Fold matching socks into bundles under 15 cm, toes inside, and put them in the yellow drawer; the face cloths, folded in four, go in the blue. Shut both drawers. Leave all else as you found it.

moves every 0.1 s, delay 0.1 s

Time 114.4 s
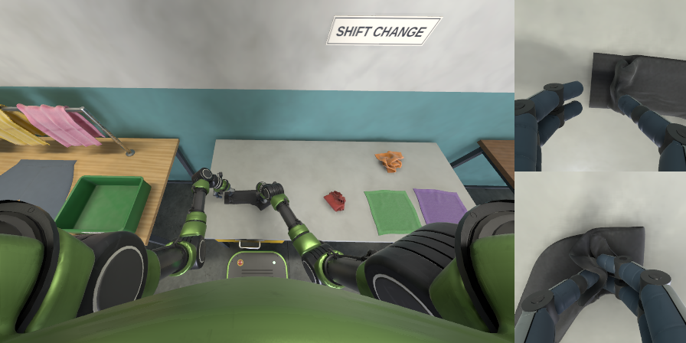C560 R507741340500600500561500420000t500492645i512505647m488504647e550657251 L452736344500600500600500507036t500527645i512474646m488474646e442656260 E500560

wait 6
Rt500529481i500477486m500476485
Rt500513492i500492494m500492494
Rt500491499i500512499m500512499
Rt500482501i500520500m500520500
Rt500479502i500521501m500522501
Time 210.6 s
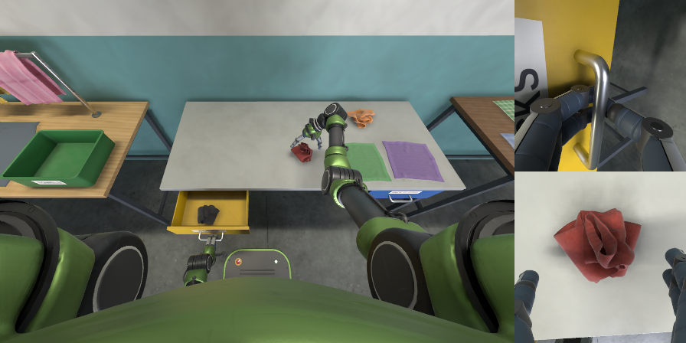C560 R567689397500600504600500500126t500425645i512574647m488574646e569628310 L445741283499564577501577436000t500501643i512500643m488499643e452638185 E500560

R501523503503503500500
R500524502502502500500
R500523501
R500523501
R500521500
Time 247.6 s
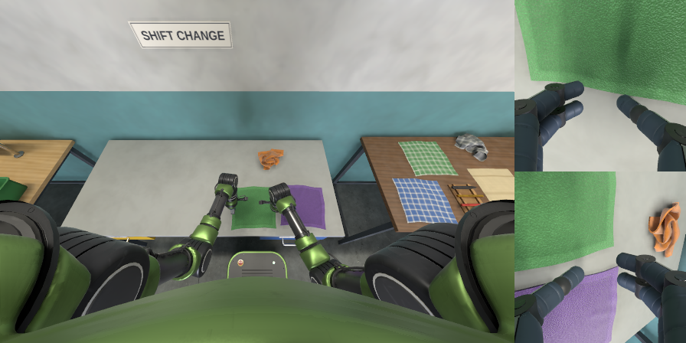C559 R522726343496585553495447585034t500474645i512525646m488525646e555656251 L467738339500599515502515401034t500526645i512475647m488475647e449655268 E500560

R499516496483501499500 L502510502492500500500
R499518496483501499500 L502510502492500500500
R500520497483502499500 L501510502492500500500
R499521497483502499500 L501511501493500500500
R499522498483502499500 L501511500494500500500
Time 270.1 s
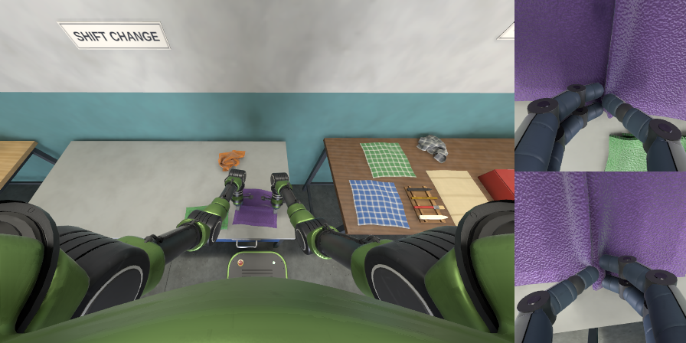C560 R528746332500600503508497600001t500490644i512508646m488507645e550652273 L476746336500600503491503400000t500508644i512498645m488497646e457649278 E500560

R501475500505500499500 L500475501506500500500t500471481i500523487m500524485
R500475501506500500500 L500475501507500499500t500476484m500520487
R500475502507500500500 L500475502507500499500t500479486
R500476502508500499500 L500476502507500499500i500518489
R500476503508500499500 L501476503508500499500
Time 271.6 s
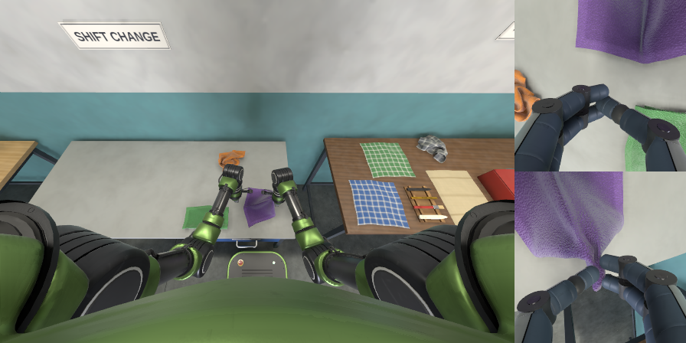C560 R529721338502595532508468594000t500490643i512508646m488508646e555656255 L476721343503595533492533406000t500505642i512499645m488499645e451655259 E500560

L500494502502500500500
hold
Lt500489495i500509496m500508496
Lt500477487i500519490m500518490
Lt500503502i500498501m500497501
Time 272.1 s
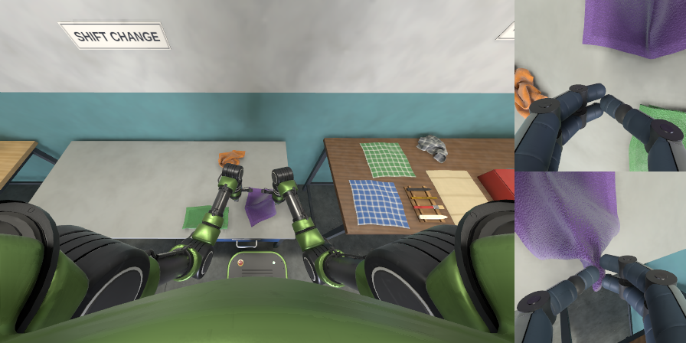C560 R529719339502594534508466594000t500490643i512508646m488508646e555656254 L476719343503594534492534406000t500506642i512498645m488498645e451655258 E500560

Lt500506504
Li500494503m500495503
R500500498 Lt500503502
R499500498 L499500498t500499501i500499501
hold
Lt500497500m500501499
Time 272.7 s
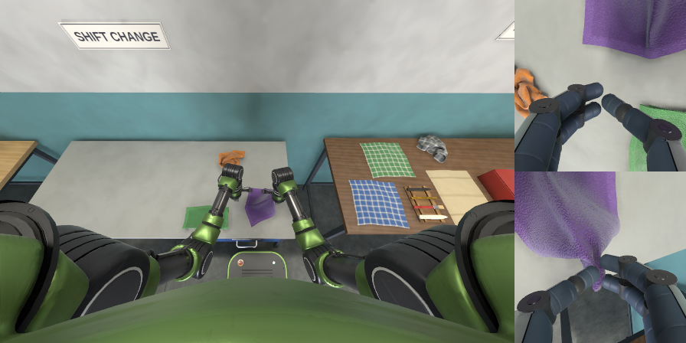C560 R529720339502594534508466594000t500490643i512508646m488508646e555656254 L476719343503594534492534406000t500510645i512494647m488494647e451655258 E500560

Li500502499m500502499
L500499499t500488493i500512494m500512494
Lt500477486i500521488m500521489
Lt500472480i500525485m500525485
Lt500480487i500518490m500518490
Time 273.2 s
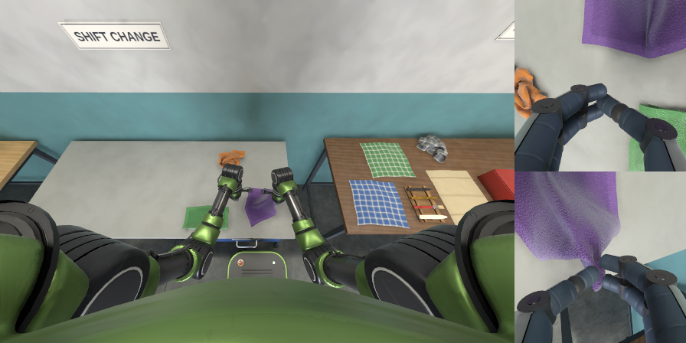C560 R528720339502594534508466594000t500490643i512508646m488508646e555656254 L476719343503594534492534406000t500503642i512500645m488500645e451655258 E500560

R502501499 L501501498t500487491i500511493m500511493
R504504498498500500500 L503503497498499500500t500505500i500493500m500492500
R507508497496500500500 L506507494497499500500t500526504i500475503m500475503
R510511496495499500500 L508510493495499500500t500533504i500469503m500469503
R511514496494499501500 L510513492494499501500m500473503
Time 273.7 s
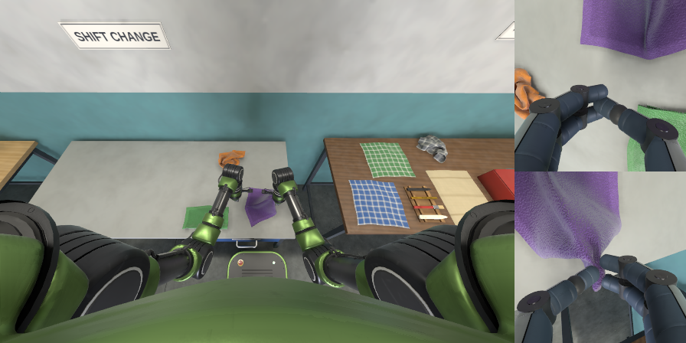C560 R529721339502595532508467594000t500490643i512508646m488508646e555656255 L477720343503594533492533406000t500505640i512496644m488496644e451655259 E500560

R512515495493498501500 L511514492494499501500t500515501i500483501m500483501
R512516495493498501500 L511515491493499501500t500505501
R512517495493498500500 L510515491493499500500
R511517495493499500500 L510515492493498500500i500499500m500499500
R510517495493499500500 L510515493494498500500
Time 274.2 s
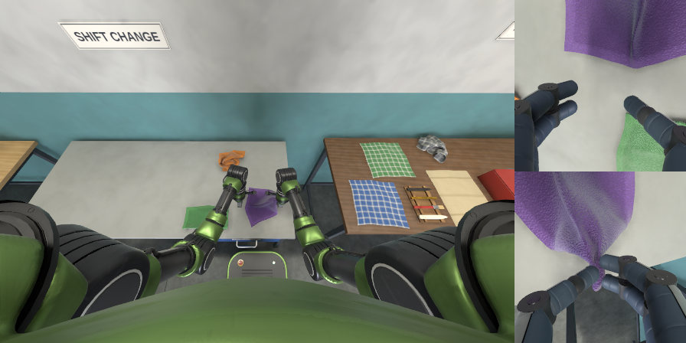C560 R534727337501597524506476597000t500490643i512508646m488507645e555655257 L480726340501597525493525403049t500534645i512468647m488468647e453654262 E500560

R509517495493499500500 L510516493494498500500t500499500
R509518495493499500500 L510516494494499500500
R508518495494498500500 L509516494493499500500
R508519495494499500500 L509517494493499500500
R508519496494498500500 L509517494493499500500
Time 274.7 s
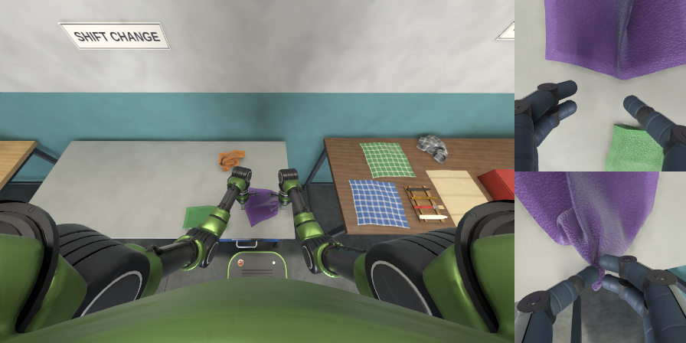C560 R537734335501599515505485599000t500490644i512508646m488507645e554655262 L484732337501599517495517402048t500533645i512468647m488468647e455653267 E500560

R507519496494499500500 L508517494494499500500
R507519496494499500500 L508517495494499500500
R506518496495499501500 L507516495494498500500
R505516496495499500500 L507515496495498500500
R504514497496499500500 L505512496496499500500
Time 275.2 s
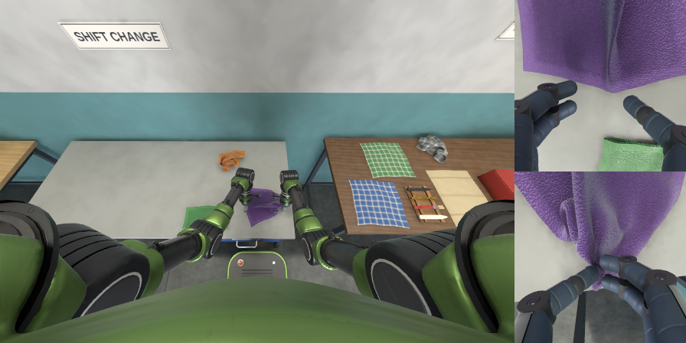C560 R540742333500600507503493600000t500490644i512508646m488507645e554653268 L488739335500600507497507400048t500533645i512468647m488468647e459651274 E500560

R502510498497499500500 L504509497497499500500
hold
R501502498
hold
hold
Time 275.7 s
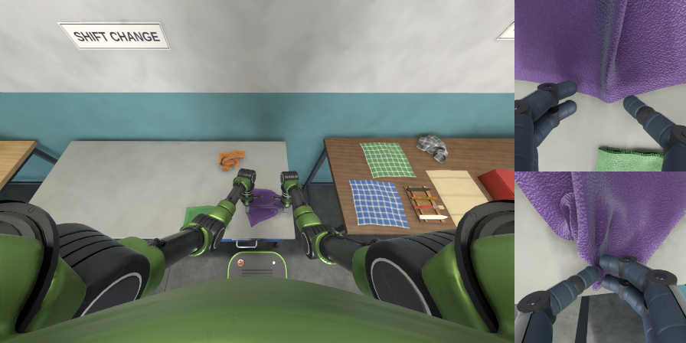C560 R541745333500600503502497600000t500490644i512508646m488507645e553653271 L489743334500600504498504400048t500533645i512468647m488468647e460650277 E500560

hold
hold
L500504499
L501508499499500500500
L502511499
L503513499498500500500
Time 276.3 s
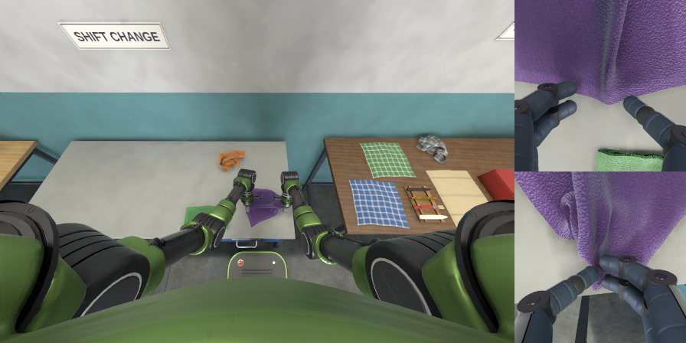C560 R541745333500600503502497600000t500490644i512508646m488507645e554653271 L489744334500600503499503400048t500533645i512468647m488468647e461649279 E500560

L503513499
L504513499498500500500
L503513498
L503512498
L502509498499500500500
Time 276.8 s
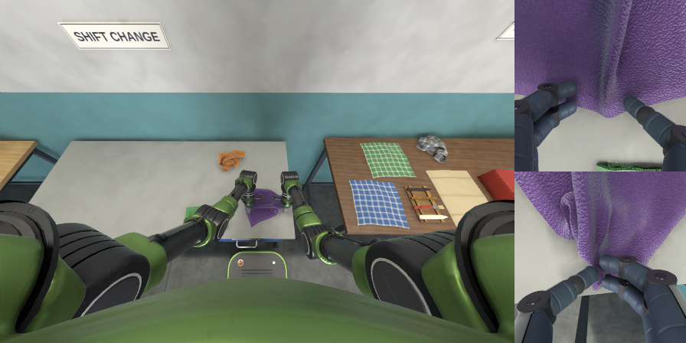C560 R541745333500600503502497600000t500490644i512508646m488507645e554653271 L491750334500600501498501400048t500533645i512468647m488468647e463646285 E500560

hold
hold
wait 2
Li500501499m500501499
Lt500496500i500505499m500505499
L499501498t500495500i500505500m500505500
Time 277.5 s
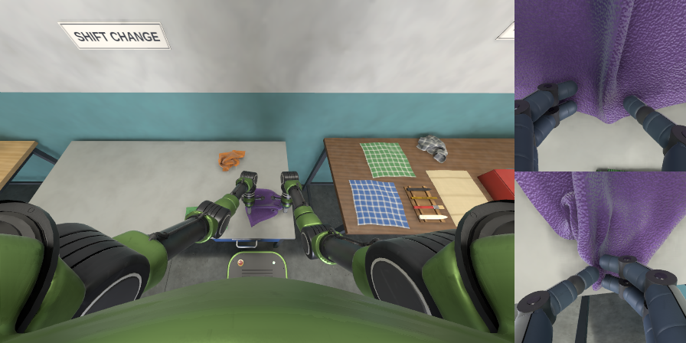C560 R541745333500600503502497600000t500490644i512508646m488507645e554653271 L491751334500600500499500400047t500533645i512469646m488469646e464645287 E500560

L499501498
L499502498t500495500i500504500m500504500
L499503498t500495500i500505500m500505500
hold
Lt500496500i500504500m500504500
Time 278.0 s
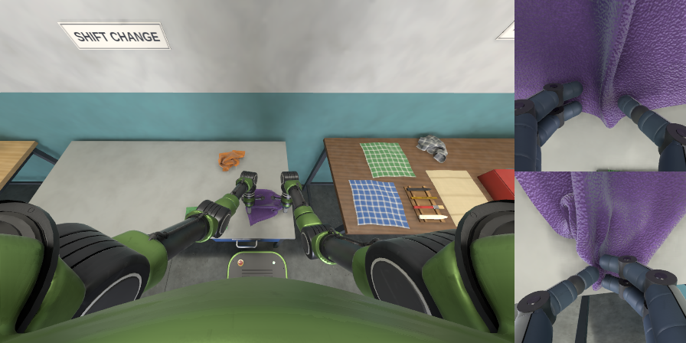C560 R541745333500600504502496600000t500490644i512508646m488507645e553653271 L491751334500600500499500400034t500526645i512475646m488475646e465644287 E500560

Lt500496500i500504500m500504500
L499502498t500496500i500504500m500504500
Lt500496500i500504500m500504500
Lt500496501i500504501m500504501
Lt500496501i500504501m500504501
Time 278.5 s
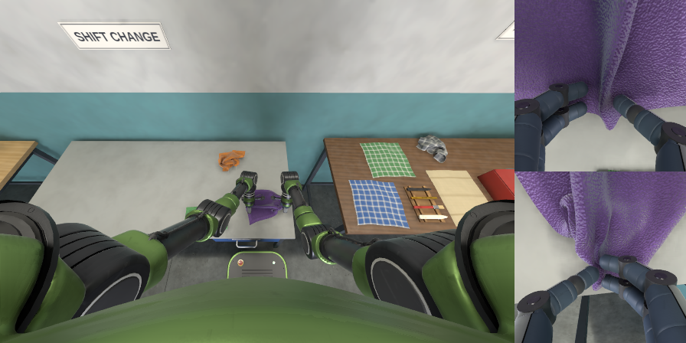C560 R541745333500600504502496600000t500490644i512508646m488507645e553653271 L491751334500600500499500400024t500521645i512480646m488480646e465644288 E500560

Lt500496500i500504500
Lt500495500i500505500m500505500
Lt500495500i500505500m500505500
Lt500495500i500505500m500505500
Lt500495500i500505500m500505500
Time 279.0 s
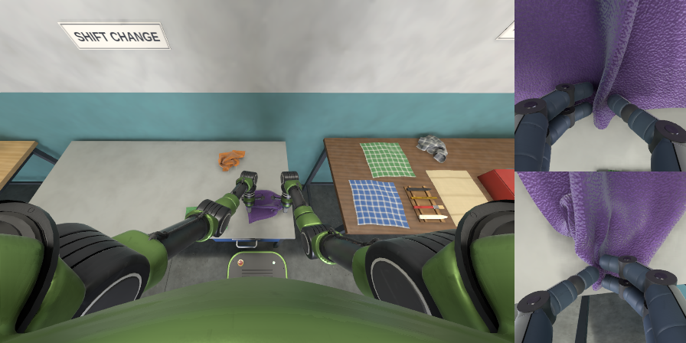C560 R541745333500600504502496600000t500490644i512508646m488507645e553653271 L491751335500600500499500400013t500516645i512485646m488486646e465644288 E500560

Lt500495500i500505500m500505500
Lt500495500i500505500m500505500
Lt500499500i500505500m500505500
Li500506500m500506500
Li500506500m500506500
Li500506499m500507499
Lt500499499i500507499m500502499
Li500507499
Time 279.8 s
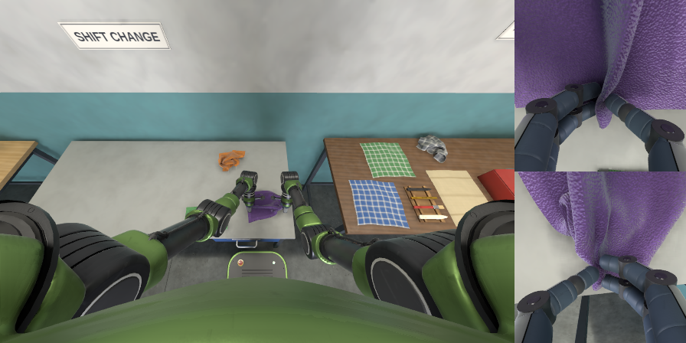C560 R541745333500600503502497600000t500490644i512508646m488507645e553653271 L491751335500600500499500400005t500514646i512492647m488492648e465644288 E500560

hold
Lt500492497i500506497m500507497
Lt500479490i500515491m500517492
Lt500469482i500523486m500525487
Lt500468480i500525485m500525486
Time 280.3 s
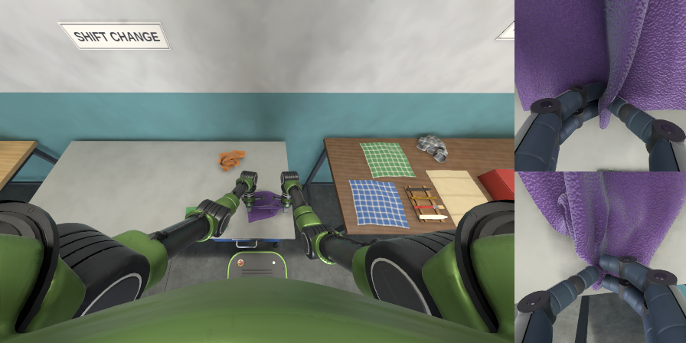C560 R541745333500600504502496600000t500490644i512508646m488507645e553653271 L491751335500600500499500400001t500513645i512496646m488494646e465644288 E500560

hold
Lt500470481
R499499499 L499500498
R499498500 L499495498501500500500
R499497500501499500500 L498489497502500500500
R499494501502499500500 L497482497504499500500
R498492500 L497477497505499500500
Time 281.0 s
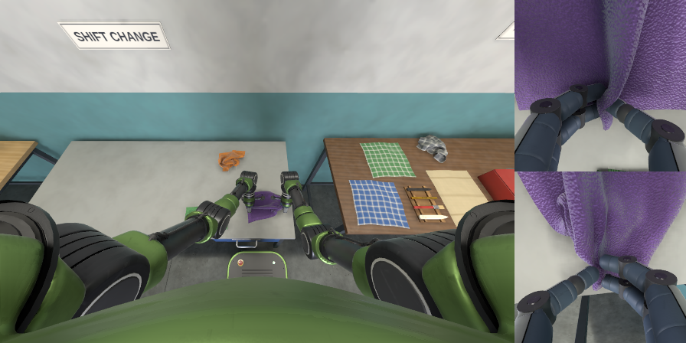C560 R541745333500600504502496600000t500490644i512508646m488507645e553653271 L491750334500600501498501400000t500511644i512497646m488496645e464645285 E500560

R498490500503499500500 L497474497505499500500
R497488501503499500500 L496474498505499500500
R496486502505499500500 L495474499506499500500
R495483503506499500500 L494475500507500500500
R494479503508500500500 L493475501508500500500
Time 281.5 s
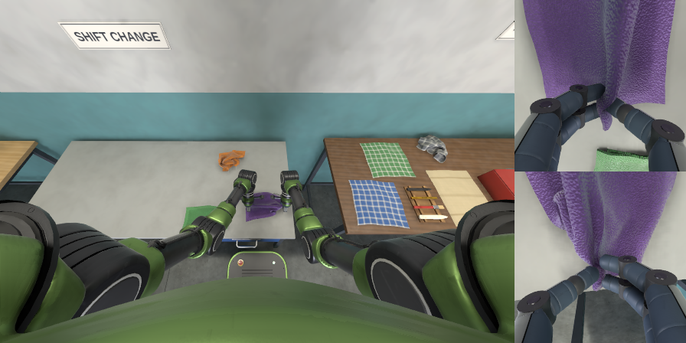C560 R540741334500600507500493600000t500490644i512508646m488507645e554653268 L490741334500600507500507400000t500511644i512497646m488496645e459651274 E500560

R492476502508500500500 L492476502509500500500
R491474502509500500500 L491476503509500500500
R490474503509500500500 L490476504509500500500
R490475504509500500500 L489477504509500500500
R490476504509500500500 L489477505509500500500
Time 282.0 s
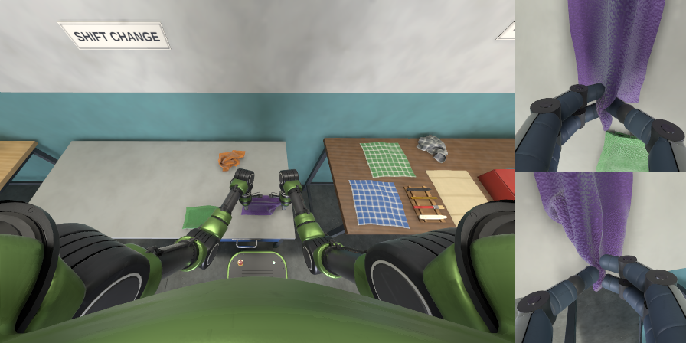C560 R537732336500598519500481598000t500490643i512508646m488507645e555655259 L487731336500598519500519402000t500511644i512497646m488496645e454654263 E500560

R490476505508500500500 L489478505508500500500
R490477506508500500500 L489478506508500500500
R490478506508500500500 L489478506509500500500t500471482
R490479507509500500500 L489479506509500500500
R490480507509500500500 L490480507508500500500
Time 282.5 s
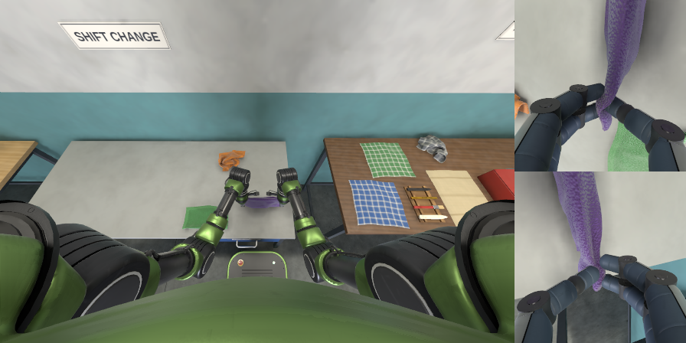C560 R534724338500596529500471596000t500490643i512508646m488507645e555656256 L483724338500596529500529404000t500511644i512497646m488496645e452655259 E500560

R491482506508500500500 L491482506507500500500
R492485505506500500500 L492485505506500500500
R494489504504500500500 L494489504505500501500
R496493502 L496493503
L498496501
